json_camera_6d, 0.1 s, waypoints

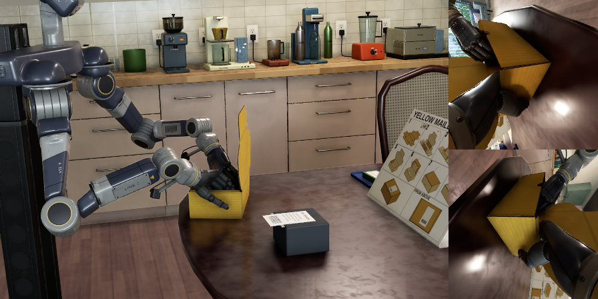R 3 159 1763, 71 70 10, 15 -28 95, 4, tips 13 39 121, 21 57 124, 5 58 123, -12 60 122, -28 61 109. L 37 124 1979, 70 68 21, 13 -41 90, 4, tips 14 -38 123, 19 -57 124, 5 -56 123, -13 -54 120, -28 -58 109. Base. Camera 1368, -4 -97 -24
{"right": {"position": [0.003, 0.159, 1.763], "rotation": [-0.691, 0.655, 0.306, 0.150, -0.284, 0.947], "gripper": 0.004, "thumb": [0.013, 0.039, 0.121], "index": [0.021, 0.057, 0.124], "middle": [0.005, 0.058, 0.123], "ring": [-0.012, 0.060, 0.122], "little": [-0.028, 0.061, 0.109]}, "left": {"position": [0.037, 0.124, 1.979], "rotation": [-0.701, 0.606, 0.376, 0.130, -0.409, 0.903], "gripper": 0.004, "thumb": [0.014, -0.038, 0.123], "index": [0.019, -0.057, 0.124], "middle": [0.005, -0.056, 0.123], "ring": [-0.013, -0.054, 0.120], "little": [-0.028, -0.058, 0.109]}, "base": [0.000, 0.000, 0.000]}

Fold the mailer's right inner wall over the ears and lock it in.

{"right": {"position": [0.003, 0.165, 1.764], "rotation": [-0.706, 0.648, 0.286, 0.151, -0.256, 0.955], "gripper": 0.000, "thumb": [0.022, 0.065, 0.108], "index": [0.020, 0.045, 0.119], "middle": [0.005, 0.054, 0.121], "ring": [-0.012, 0.054, 0.120], "little": [-0.028, 0.061, 0.109]}, "left": {"position": [0.039, 0.134, 1.981], "rotation": [-0.689, 0.616, 0.382, 0.136, -0.408, 0.903], "gripper": 0.000, "thumb": [0.019, -0.071, 0.106], "index": [0.020, -0.041, 0.117], "middle": [0.005, -0.050, 0.121], "ring": [-0.012, -0.053, 0.120], "little": [-0.028, -0.059, 0.109]}, "base": [0.000, 0.000, 0.000]}
